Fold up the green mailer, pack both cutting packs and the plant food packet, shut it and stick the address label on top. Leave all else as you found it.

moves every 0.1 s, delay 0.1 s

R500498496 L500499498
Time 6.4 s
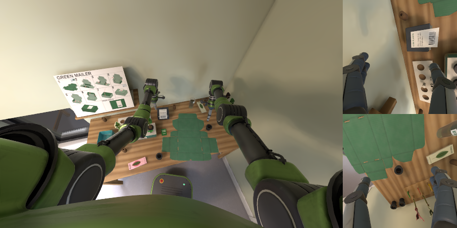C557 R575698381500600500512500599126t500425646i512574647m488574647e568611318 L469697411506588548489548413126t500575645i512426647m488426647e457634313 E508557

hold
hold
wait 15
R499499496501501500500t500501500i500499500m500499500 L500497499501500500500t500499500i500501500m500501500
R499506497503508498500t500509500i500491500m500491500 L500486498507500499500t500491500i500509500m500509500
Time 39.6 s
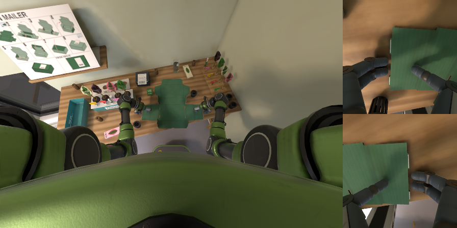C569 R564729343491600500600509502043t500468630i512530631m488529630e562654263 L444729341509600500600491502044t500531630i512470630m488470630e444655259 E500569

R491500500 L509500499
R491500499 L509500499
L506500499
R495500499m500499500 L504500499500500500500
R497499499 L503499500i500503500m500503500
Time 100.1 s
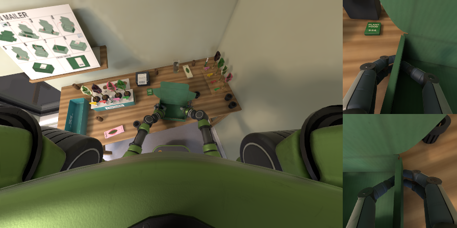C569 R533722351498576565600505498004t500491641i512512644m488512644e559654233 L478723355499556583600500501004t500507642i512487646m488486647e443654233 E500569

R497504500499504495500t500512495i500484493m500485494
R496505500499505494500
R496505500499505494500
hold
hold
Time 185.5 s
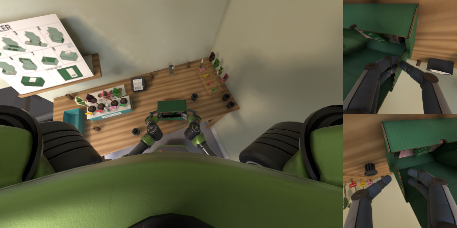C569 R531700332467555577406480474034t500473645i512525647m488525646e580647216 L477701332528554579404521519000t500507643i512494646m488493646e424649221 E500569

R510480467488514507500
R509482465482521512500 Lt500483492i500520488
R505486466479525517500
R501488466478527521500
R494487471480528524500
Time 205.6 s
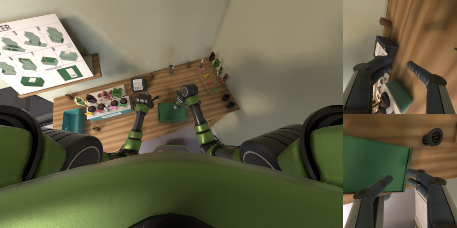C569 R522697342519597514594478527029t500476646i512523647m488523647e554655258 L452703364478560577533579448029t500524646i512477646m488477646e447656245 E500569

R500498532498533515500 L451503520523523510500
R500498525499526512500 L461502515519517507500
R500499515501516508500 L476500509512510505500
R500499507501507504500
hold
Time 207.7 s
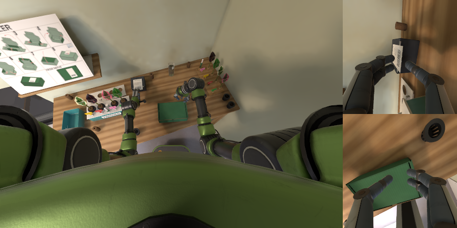C569 R521696355502600505598499483029t500476646i512523647m488523647e554654266 L432708378499530595506595470021t500519646i512481646m488481646e447656247 E500569

L497504517t500495500i500504500m500505500
L498501511t500495500i500504500m500505500
Lt500495500i500504500m500505500
L499500502t500495500i500504500m500505500
Lt500495500i500504500m500505500
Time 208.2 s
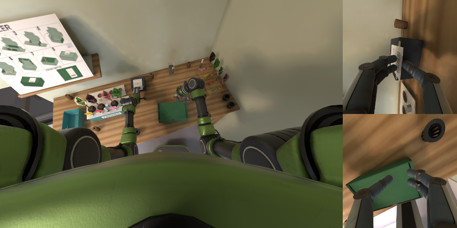C569 R521696355502600505598499483029t500476646i512523647m488523647e554654266 L431710385499530595506595470008t500512646i512486646m488488647e446655254 E500569

Lt500495500i500504500m500505500
Lt500495500i500504500m500505500
Lt500499500i500505500m500500499
Li500505500m500500499
L500497503t500498499i500502500m500502499
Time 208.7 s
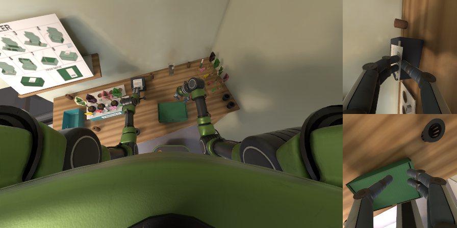C569 R521696355502600505598499483029t500476646i512523647m488523647e554654266 L431710385499531595506595470000t500508646i512492646m488492647e446655255 E500569

L499495506t500488495i500505497m500510497
L499492506t500479489i500512493m500516493
L499489505t500474484i500518490m500521490
L500487501t500476486
L501485495
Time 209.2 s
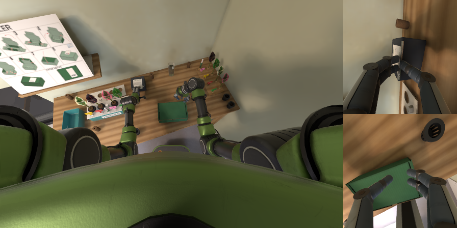C569 R521696356502600505598499483029t500476646i512523647m488523647e554654266 L430708386499531595506595470000t500505645i512493646m488493646e445655256 E500569

L503479487
L504474480
L505466476t500478487
R501499498 L505462475
L504463477
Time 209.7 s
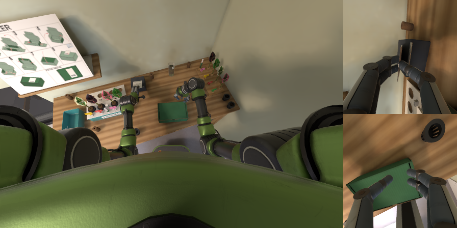C569 R521696355502600505598499482029t500476646i512523647m488523647e554654265 L432699381499531595506595469000t500505644i512493646m488493646e447656249 E500569

L504468479
L503478486
hold
hold
hold
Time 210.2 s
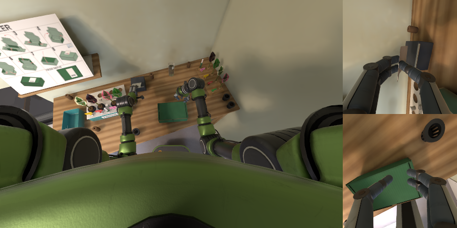C569 R521696355502600505598499482029t500476646i512523647m488523647e554654266 L433688374499531595506595469000t500505644i512493646m488493646e448655241 E500569

hold
L511500492
L523500484
L539500474500501500500
L549500468i500519490
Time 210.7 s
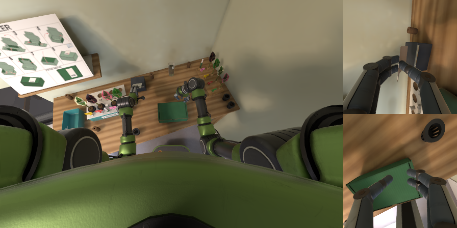C569 R521696355502600505598499482029t500476646i512523647m488523647e554654266 L436688372499531595506595469000t500505644i512493646m488493646e448655239 E500569

L555500465501502500500
L557500464501502500500
L557501464501503500500
L557501464
L557501464500503500500
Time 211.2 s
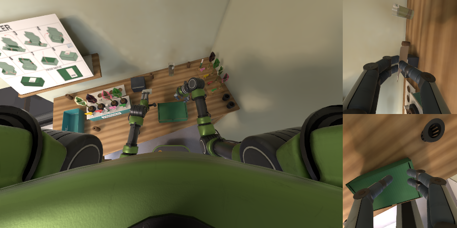C569 R521696355502600505598499483029t500476646i512523647m488523647e554654266 L458688359501530595505595470000t500505644i512493646m488493646e444653226 E500569

L557500463
L557501463500503499500
L557501463
L557501464500502500500
L555501464500502500500
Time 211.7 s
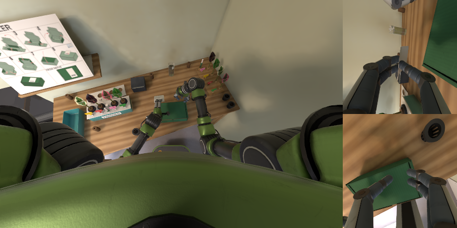C569 R521696355502600505598499482029t500476646i512523647m488523647e554654266 L482689344504530595504595470000t500505644i512493646m488493646e432651224 E500569

L548501469500502500500
L537500476
L523500485
Lt500479488i500520490
L503499497500501500500
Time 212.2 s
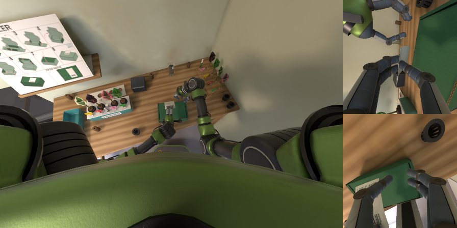C569 R521696355502600505598499482029t500476646i512523647m488523647e554654266 L500689332505530595504595470000t500505644i512493646m488493646e428653233 E500569

L500499499
hold
hold
R495499497 L499508497500501500500
R489499495 L498515496500502500500
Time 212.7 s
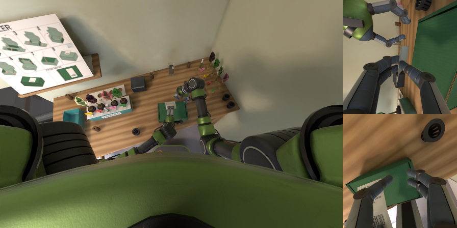C569 R521696355502600505598499483029t500476646i512523647m488523647e554654266 L501689332506530595504595469000t500505645i512493646m488493646e428653233 E500569

R482499493 L497520496499502500500
R478500492 L498519497498501499500
R475500491 L499518497493501499500
R475500491 L501517495489500499500
R474500491 L501516494485500499500
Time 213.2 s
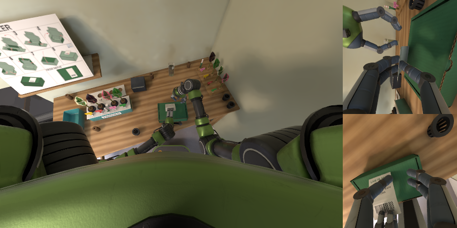C569 R514696353502600505598499482029t500476646i512523647m488523647e553654265 L501696331508533594504594467000t500505645i512493646m488493646e427652232 E500569

R475501491 L501515493483500499500
R476504490 L501514494482500498500
R477508490 L501513494481500498500
R481513490 L501512495480500498500
R485517491 L501510496482500498500
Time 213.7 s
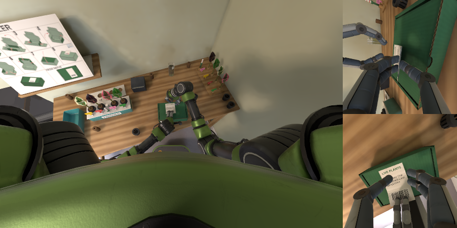C569 R504698349502600505598499483029t500476646i512523647m488523647e551654264 L501703329509554584506584446000t500505645i512493646m488493646e432653233 E500569

R491517492 L501507497487500499500
R495516494
R498514496
R500514497
R501512499
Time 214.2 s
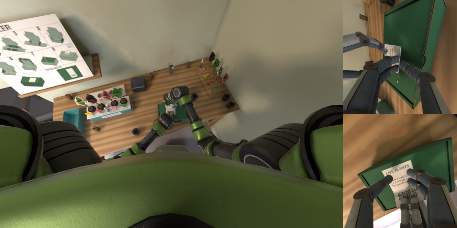C569 R500705347502600505598499483029t500476646i512523647m488523647e551654262 L501706327510567574507573432000t500505645i512493646m488493646e436654235 E500569

R501509499
R500505500
hold
Rt500499500 Lt500480489i500520489m500520490
R501502499
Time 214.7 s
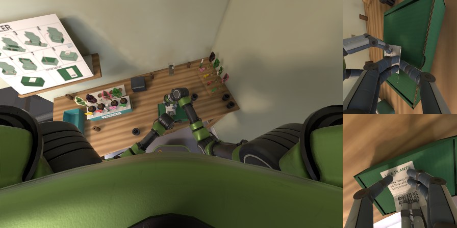C569 R499708347502600505598499483028t500477645i512523647m488523647e551654262 L501706328510567574507573432000t500505645i512493646m488493646e436654235 E500569

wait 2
Rt500498501 L499498500t500489495i500510495m500510495
L499497502t500499500i500501500m500501500
L499496503t500501500i500498500m500498500
L499496503t500503500i500497500m500497500
L500497500t500504500i500496500m500496500
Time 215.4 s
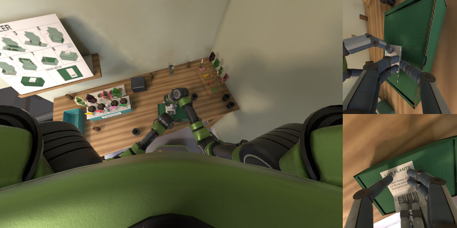C569 R499708347502600505598499483029t500476645i512523647m488523647e551654262 L501706328510567574507573432000t500506645i512492646m488492647e436654236 E500569

Rt500498501 L500498496t500510500i500492500m500493500
L501499491t500511500i500494500
L501499488t500510499m500495500
Rt500497501 L502498482t500506499
L502497477i500499501
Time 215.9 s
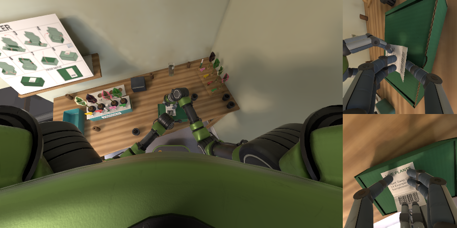C569 R499708347501600505598499483028t500477645i512523647m488523647e551654262 L501705327510567574507573432016t500518646i512485646m488486647e435654235 E500569

L503496470
L503496466t500499500
L503496464t500498500
L503497468t500498500
Rt500500499 L502497477t500498500
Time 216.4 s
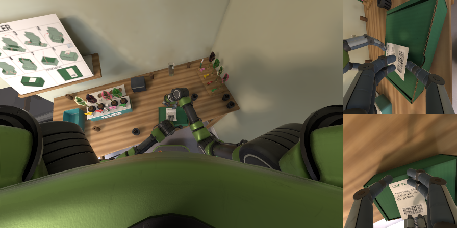C569 R500708347502600505598499483030t500475646i512523647m488522646e551654262 L502704316510567574507573433019t500520645i512484647m488484647e429653233 E500569

Rt500501499m500502501 L501498487
Rt500502499 Lt500498500
Rt500501500
hold
hold
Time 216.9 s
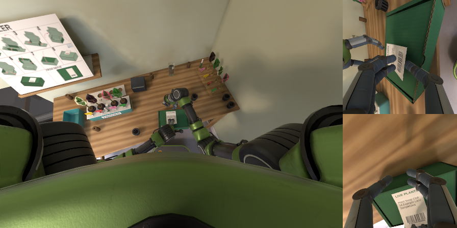C569 R500708347502600505598499482030t500476645i512523647m488523647e551654262 L503704310510567573507573432016t500517645i512484647m488484647e425652232 E500569

R500493500
R500486498
R502481488
R503483474
R505489460500501500500
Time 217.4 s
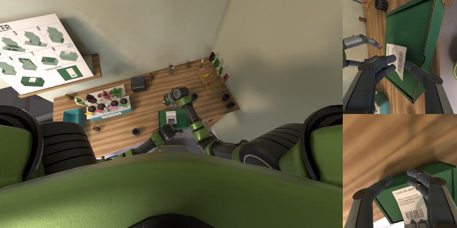C569 R500705346502600505598499483030t500476645i512523647m488523647e552654261 L503704310510567573507573432016t500517645i512484647m488484647e425652232 E500569

R505496453
R505505460500501500500
R503511472
R502514486
R500514493
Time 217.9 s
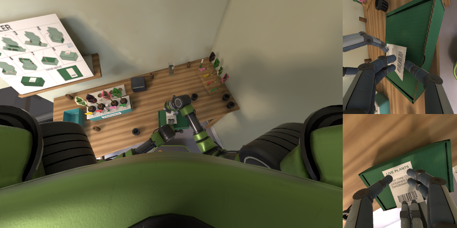C569 R502704331502600505598499481030t500476645i512523647m488523647e557656249 L503704311510567574507573432016t500517645i512484647m488484647e425652233 E500569

R500512498
R500510499
R500509499
R501510499m500499500 Lt500499500
hold
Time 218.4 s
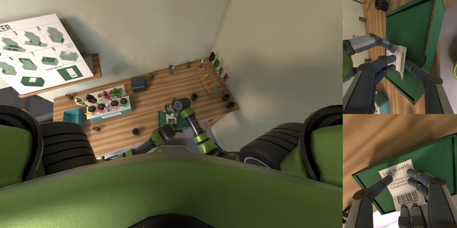C569 R501708329502600505598499481030t500476645i512523647m488524646e558656247 L503704311510567574507573432016t500518646i512484647m488484647e425652232 E500569

Rm500498501
Rt500501500i500498499m500499500
Rt500505499i500495499m500497500
Rt500508498i500493498m500494499
Rt500509497i500493498m500493499
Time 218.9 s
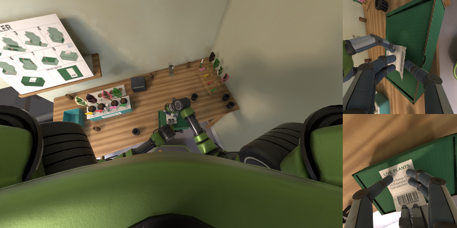C569 R501708330501600505598499481028t500477644i512521646m488525645e558656248 L503704311510567574507573432016t500517646i512484647m488484647e425652233 E500569

Rt500508498 L501500499
Rt500504500i500499500 L501500497
Rt500499502i500502501m500496502 L501499494
Rt500496502i500504501m500497502 L500499492
Rt500494502i500504501m500498502 L500500490
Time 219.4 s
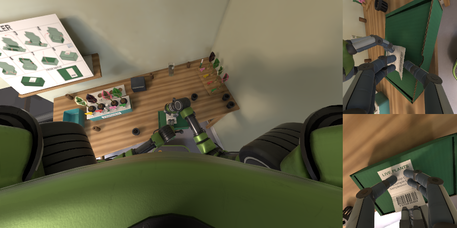C569 R502708330502600505598498482016t500486643i512516645m488523644e558656248 L503704309510567574507573432016t500517646i512484647m488484647e424652233 E500569

Rt500493502i500504501 L500500489
Rm500499502 L500500488
Rt500493502i500503501 L500500487
Ri500503501m500500502 L500500488
hold
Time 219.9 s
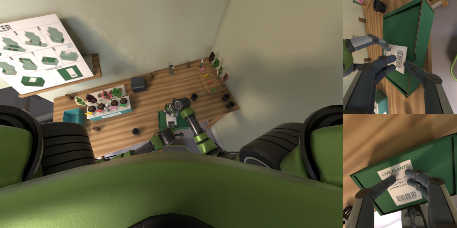C569 R502708330503600505598498482020t500483643i512519646m488522645e558656248 L503704305510567574507573432016t500517646i512484647m488484647e421651234 E500569

Rt500494502
hold
Rt500494502
Ri500503501
hold
hold
L500501501
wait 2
L500500501
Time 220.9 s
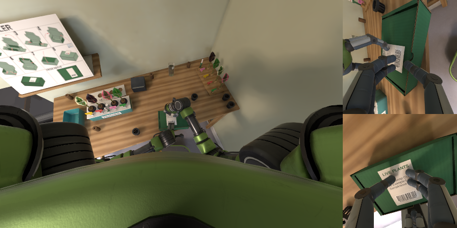C569 R502708330502600505598498482022t500482643i512520646m488523645e558656248 L503704303510567574507573432016t500517646i512484647m488484647e420651234 E500569

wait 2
R500500499 L500499494
R500491498500499500500 L501499486
R499486493500493500500 L503501477
R500482486501485500500 L504504472
R501485477501480500500t500498500 L505509472
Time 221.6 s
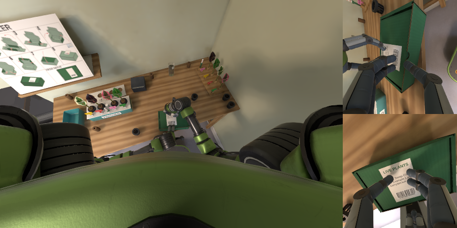C569 R502705328502600505599498485028t500477645i512522647m488523646e558656247 L504704298510567573507573432016t500517646i512484647m488484647e419650234 E500569

R502490470500479501500 L506514476
R502497467500481500500m500501500 L506518484
R502503469499484500500 L506521490
R502510477499489500500 L505521495
R501513486 L505521497
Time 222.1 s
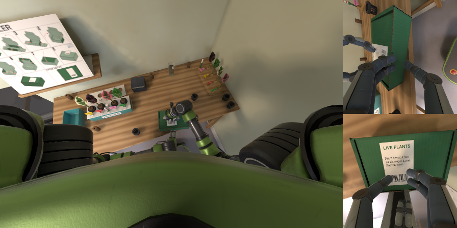C569 R502703317501600506599498513030t500476645i512522647m488523646e561655242 L506710291510567574507573432016t500517646i512484647m488484647e417650239 E500569

R501515494500498500500 L504519500
R500513498 L504517502
R500510499 L503513503
R500508499 L502510503
L500506504
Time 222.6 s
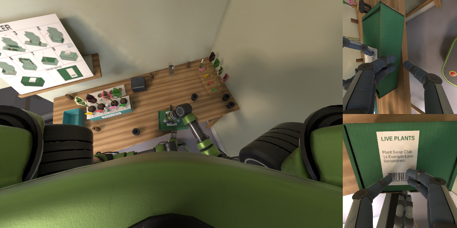C569 R503708314501600505599498516030t500476645i512522647m488523646e563655239 L508718291510567574507573432016t500517646i512484647m488484647e420651240 E500569

Rt500500501 L500503504
hold
Rm500499501 L500501502
hold
hold
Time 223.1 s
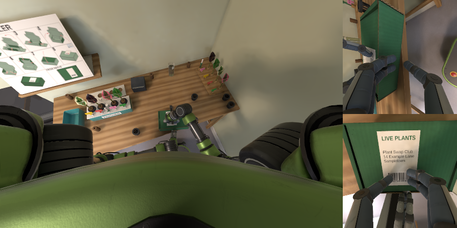C569 R502708314500600505599499516029t500477645i512523647m488524646e563655240 L508719293510567574507573432016t500517646i512484647m488484647e420651240 E500569

Rt500499501
Rm500499500
R501500500t500490501i500509500m500508500 L500500501
R501493500t500479500i500517500m500519500 L500500504
R502481500502500500500t500466499i500524500m500529499 L499499507
R503468502505500500500t500464497i500528500m500529499 L499499509
R509460503507500500500t500473499i500529500m500526500 L499499510
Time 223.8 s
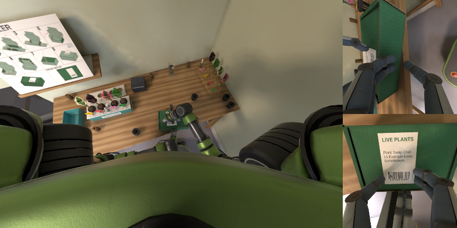C569 R503705314500600506599499516071t500453646i512540647m488543647e563655239 L508719294510567573507573432016t500517646i512484647m488484647e421652239 E500569

R518458505509500501500t500478500i500529500m500526500 L499500511
R529463507510500501500t500489501i500519499m500517500 L499500513
R539472509510500501500t500493501i500511499m500511500 L499500515
R545482511510500500500 L499500519
R549490511510500500500m500501500 L499500521
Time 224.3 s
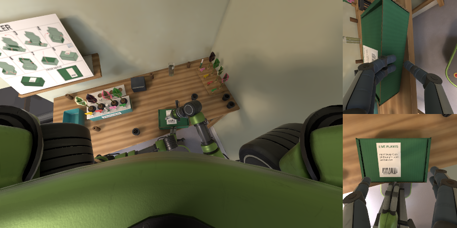C569 R513690318499598519599498516126t500426646i512573647m488574647e564654234 L507719300510567573507573432015t500517646i512484647m488485646e423652238 E500569

R550494511511500500500 L499500523m500499500
R551496511511500500500 L498499522
R551496511511500500500 L498499521
R551496511510501500500 L498499518m500498501
R546496510509501500500 L499500515
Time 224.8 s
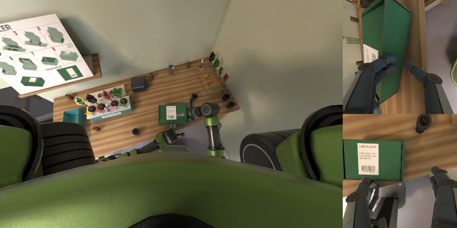C569 R534687323497594534599497516126t500425646i512574647m488574647e560652224 L506719309510567573507573432015t500517646i512484647m488485646e427653236 E500569

R538497508508501500500 L499500510
R526498505 L500500506
R514499503503500499500 Lm500498500
hold
R501499500
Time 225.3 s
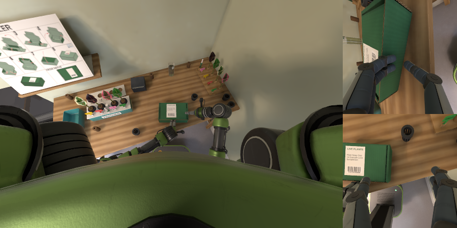C569 R546686326497591542599496515126t500425646i512574647m488574647e554652222 L506719312510567573507573432016t500517646i512484647m488484647e429653236 E500569

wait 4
R500500500
Lm500499500
L500500499m500500501
Lm500500501
Lm500501500
hold
hold
L499491486t500508500i500493500m500493500
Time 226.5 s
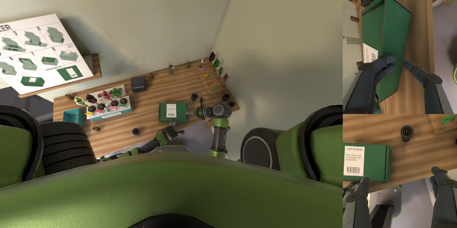C569 R547686327498591542599496515126t500425646i512574647m488574647e554652222 L506719312510567573507573432016t500517646i512484647m488484647e429653236 E500569

L498482474t500517500i500484500m500484500
L495473464t500524500i500477500m500476500
L489468463t500527500i500473500m500472500
L480466470t500528500i500471500m500471500
L471466478t500528499i500471499m500471499
